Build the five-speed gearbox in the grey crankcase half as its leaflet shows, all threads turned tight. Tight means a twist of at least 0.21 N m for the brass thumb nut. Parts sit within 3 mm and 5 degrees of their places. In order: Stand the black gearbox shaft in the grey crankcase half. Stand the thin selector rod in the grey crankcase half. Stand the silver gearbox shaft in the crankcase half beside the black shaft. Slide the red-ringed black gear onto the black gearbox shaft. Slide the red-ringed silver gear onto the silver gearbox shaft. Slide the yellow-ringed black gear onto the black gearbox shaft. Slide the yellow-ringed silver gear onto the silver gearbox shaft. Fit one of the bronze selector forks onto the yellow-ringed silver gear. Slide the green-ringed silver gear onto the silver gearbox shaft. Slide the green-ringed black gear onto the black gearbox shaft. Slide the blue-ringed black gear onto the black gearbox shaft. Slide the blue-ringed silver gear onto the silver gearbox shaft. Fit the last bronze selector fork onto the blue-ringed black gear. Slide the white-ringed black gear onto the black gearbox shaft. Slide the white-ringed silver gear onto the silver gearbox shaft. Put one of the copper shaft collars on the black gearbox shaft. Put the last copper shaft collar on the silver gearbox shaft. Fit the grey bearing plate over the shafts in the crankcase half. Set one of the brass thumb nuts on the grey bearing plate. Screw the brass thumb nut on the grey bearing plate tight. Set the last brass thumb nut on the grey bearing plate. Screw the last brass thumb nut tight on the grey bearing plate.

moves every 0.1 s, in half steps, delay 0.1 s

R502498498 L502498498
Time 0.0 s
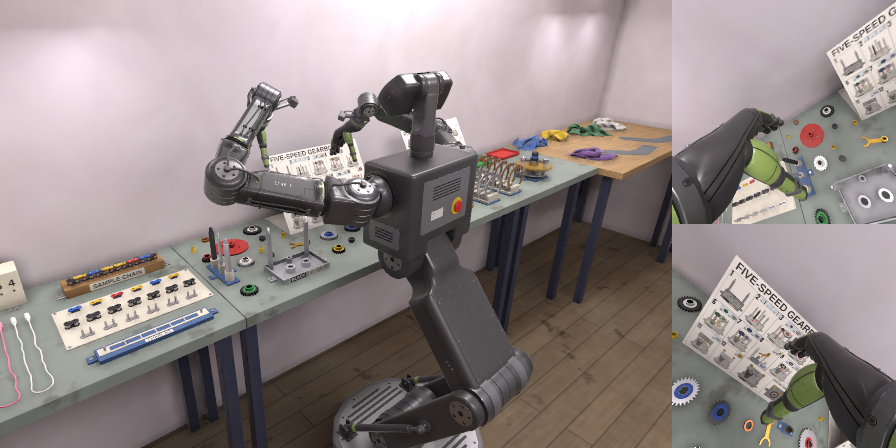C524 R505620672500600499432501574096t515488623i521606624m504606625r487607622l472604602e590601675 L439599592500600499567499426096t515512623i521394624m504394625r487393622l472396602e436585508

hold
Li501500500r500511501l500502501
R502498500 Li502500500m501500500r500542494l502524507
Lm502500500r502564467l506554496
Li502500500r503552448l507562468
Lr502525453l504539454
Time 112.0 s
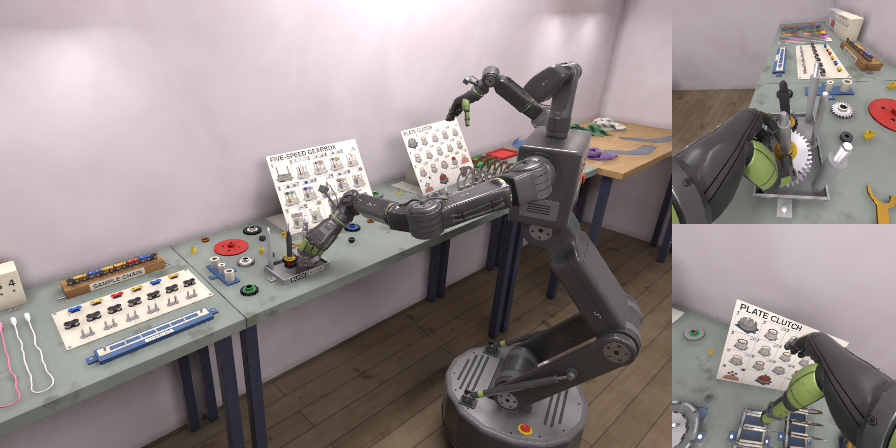C524 R627607751484598492452500588096t515488623i521606624m504606625r487607622l472604602e711601728 L474674586455585528553500585010t518471606i519436608m506455562r490457556l478458551e558622536

hold
hold
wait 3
L502498500t501494497i500506497
Lt500500499i500501500
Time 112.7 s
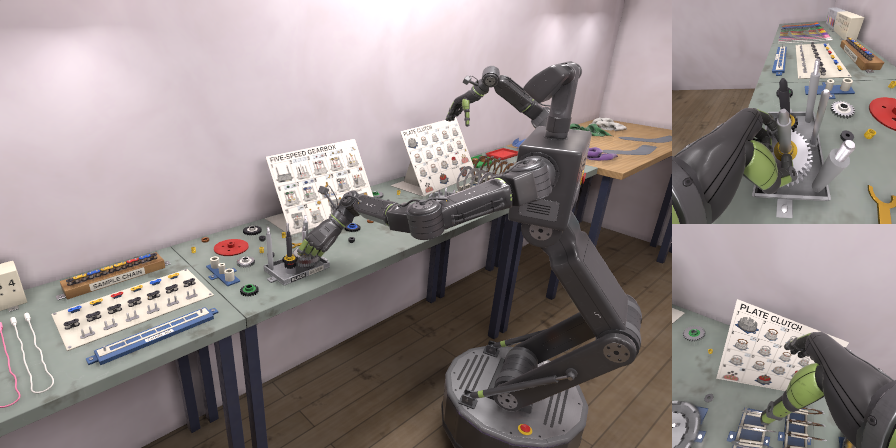C524 R627607751485598492452500588096t515488623i521606624m504606625r487607622l472604602e711601728 L474675586455585528553500585010t518471606i519436608m506455562r490457556l478458551e558623536

Lt500502500i500498500
Lt499505502i500496500
Lt499508501i499493499m500501503r500501502l500501501
Lt499506500i499493499m500501507r500504503l500501503
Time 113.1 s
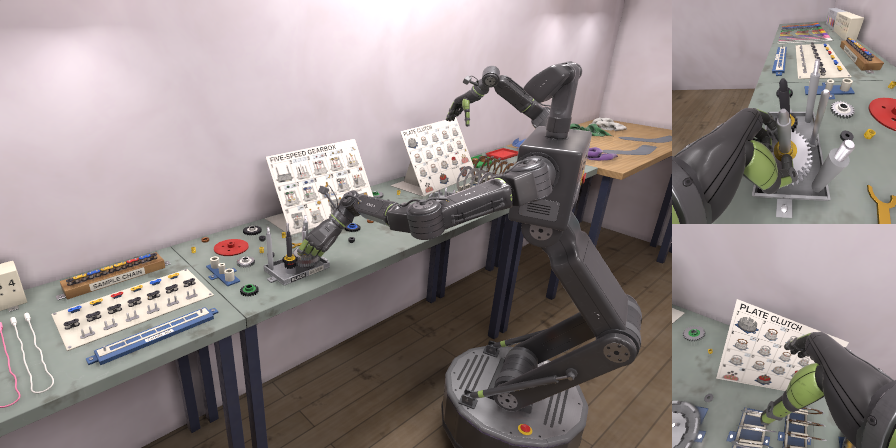C524 R627607751484598492452500588096t515488623i521606624m504606625r487607622l472604602e711601728 L474674587455585528553500585013t518473607i519434608m506455562r490457556l478458551e558623536

Lt499503499i499496500m500501509r500501505l500501503
Lt499500499i499499500r500501503l501501506
Li499501500m500500505r500499505l501501505
Lr500501505
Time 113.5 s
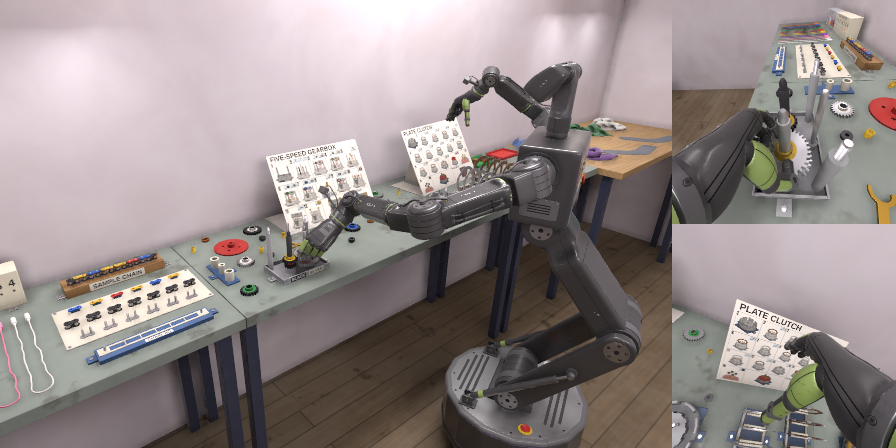C524 R627607751484598492452500588096t515488623i521606624m504606625r487607622l472604602e711601728 L474675587455585528553500585021t517478607i517428608m506457571r490459560l478460555e558623536

Lm500500502r500501505l500501502
Lr500500502
Lr500500501l500500501
hold
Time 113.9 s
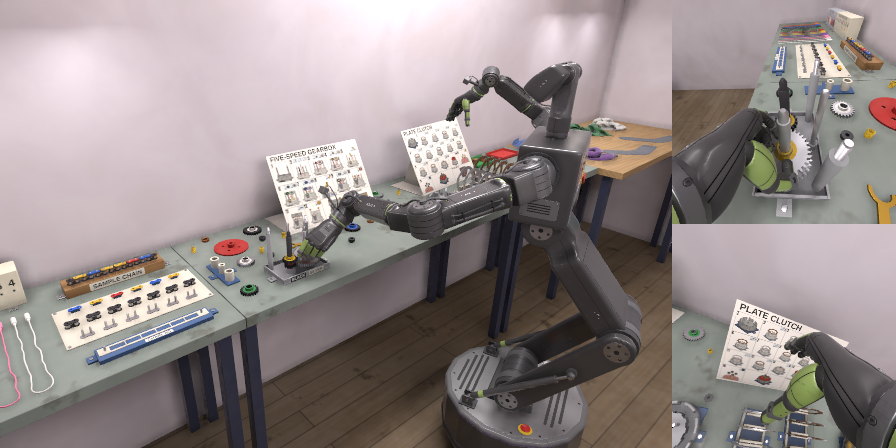C524 R627607751484598492452500588096t515488623i521606624m504606625r487607622l472604602e711601728 L474675587455585528553500585021t516478606i517428608m506457574r490460565l478461559e558623536

hold
L500498498
Le498492502
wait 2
L502500498
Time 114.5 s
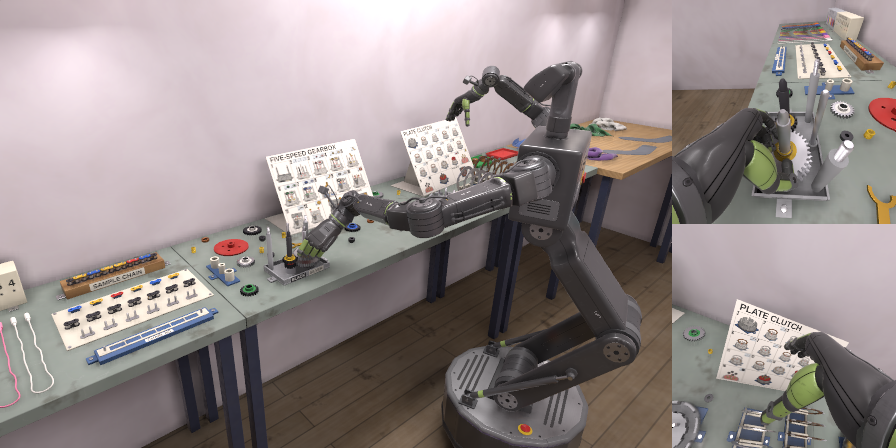C524 R627607751484598492452500588096t515488623i521606624m504606625r487607622l472604602e711601728 L474675587455585528553500585021t516478606i517428608m506457574r490460566l478461559e558622536

L502496498
L502482498
L502464498
L502452498
L502444498
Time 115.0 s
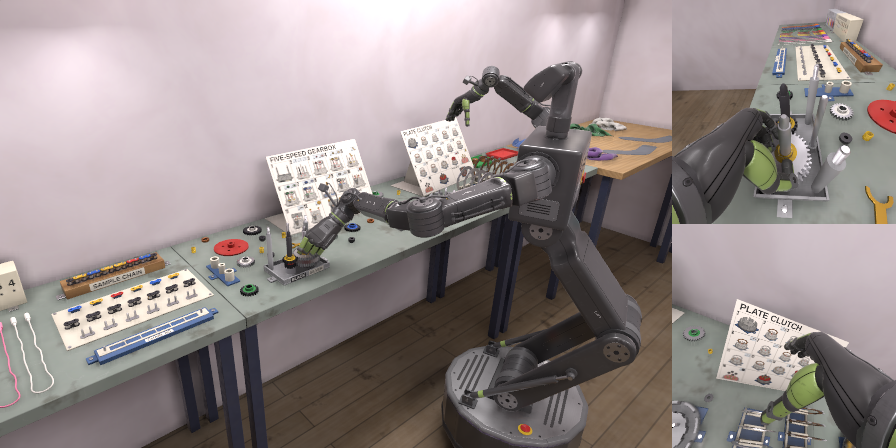C524 R627607751485598492452500588096t515488623i521606624m504606625r487607622l472604602e711601728 L474671586455585528553500585021t516478606i517428608m506457574r490460566l478461559e558621536

L502436500
L500428498
L500418498500502498500
L504416500498504498500e496464498
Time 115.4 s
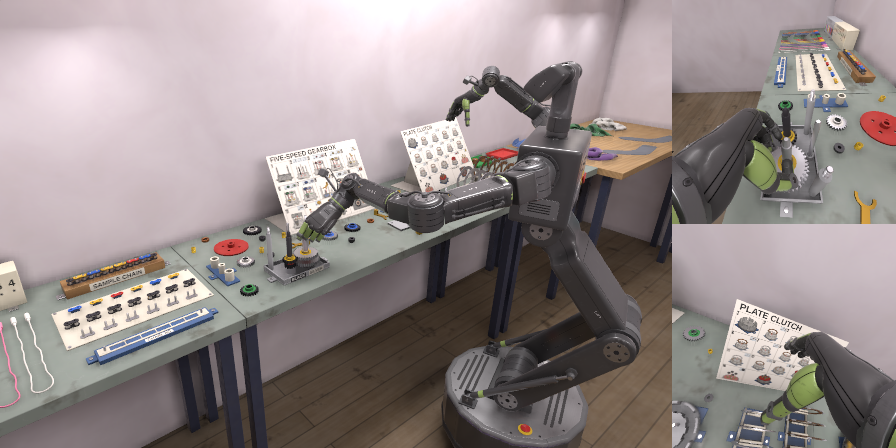C524 R627607751484598492452500588096t515488623i521606624m504606625r487607622l472604602e711601728 L474658586455585528553500585021t516478606i517428608m506457574r490460566l478461559e557616534

L510440500496516496500e501470486
L516472501496528492500e507484476
L528494503494534492500e512494465
L540500506492536492500
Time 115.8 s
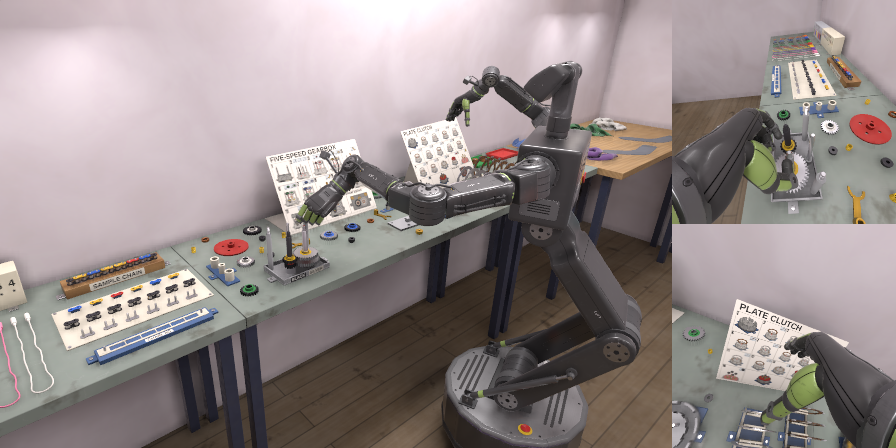C524 R627607751484598492452500588096t515488623i521606624m504606625r487607622l472604602e711601728 L476646587462587530562500578021t516478606i517428608m506457574r490460566l478461559e558611531

L552506508492536492500
L561508511492536492500
L569516513492536492500
L575518515492536492500
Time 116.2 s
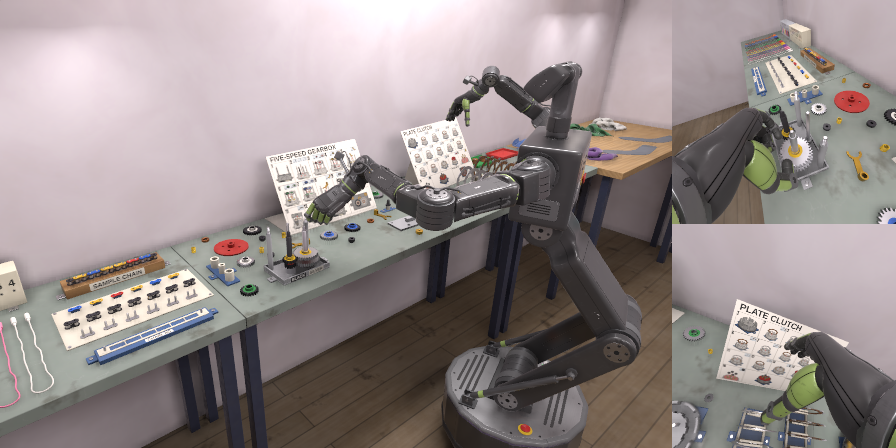C524 R627607751484598492452500588096t515488623i521606624m504606625r487607622l472604602e711601728 L485647589473591533579501562021t516478606i517428608m506457574r490460566l478461559e561610523

L579522517490536494500
L581522516490536494500
L583526516490536494500
L581526518490536496500
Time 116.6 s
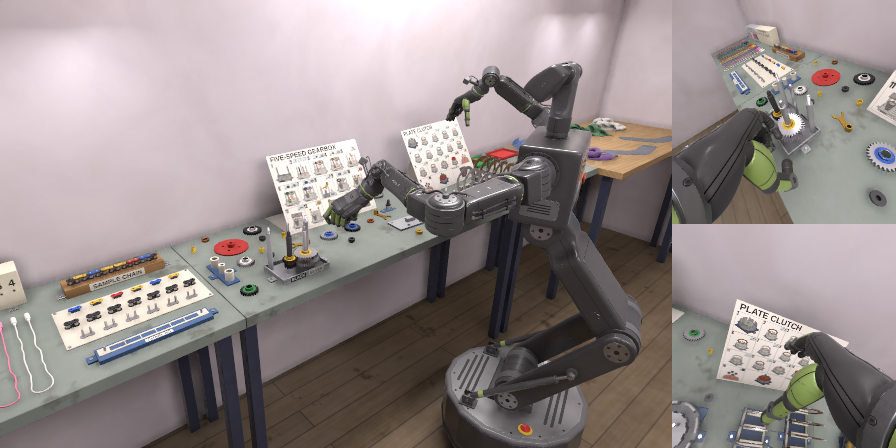C524 R627607751484598492452500588096t515488623i521606624m504606625r487607622l472604602e711601728 L504652592488594531593501536021t516478606i517428608m506457574r490460566l478461559e565611515

L577526517490534496500
L573526515488534499500e509498488
L567526515488536499500e508496490
L557526514490536498500
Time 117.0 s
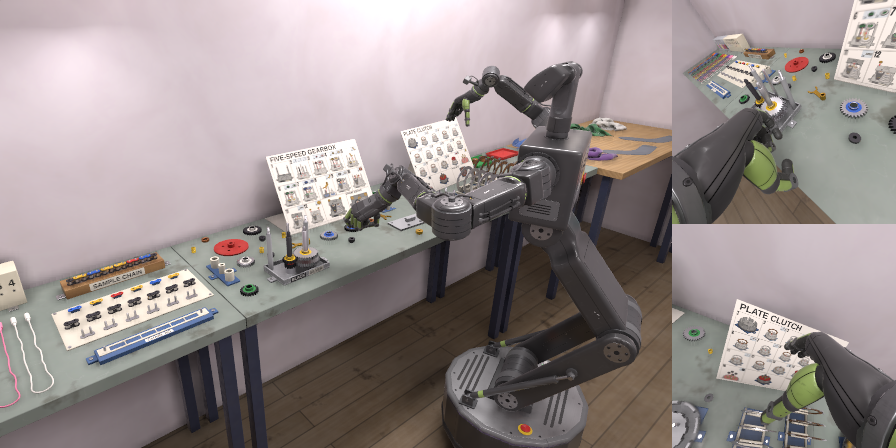C524 R627607751484598492452500588096t515488623i521606624m504606625r487607622l472604602e711601728 L521658596497597525599501510021t516478606i517428608m506457574r490460566l478461559e568611511

L546524510490534498500
L536520506490534500500
L522516505490530500500
L510512502492522502500
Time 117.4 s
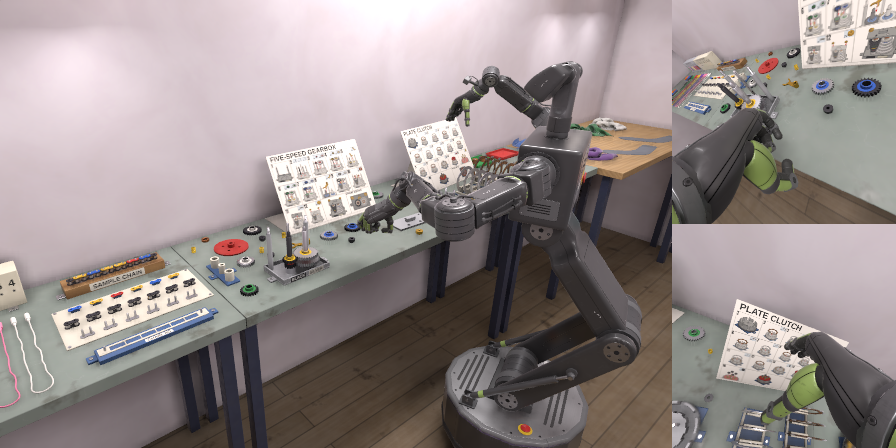C524 R627607751485598492452500588096t515488623i521606624m504606625r487607622l472604602e711601728 L532664598503599517599500484021t516478606i517428608m506457574r490460566l478461559e570611510

L504506500496512502500
L502500498500504500500
L502498498
hold
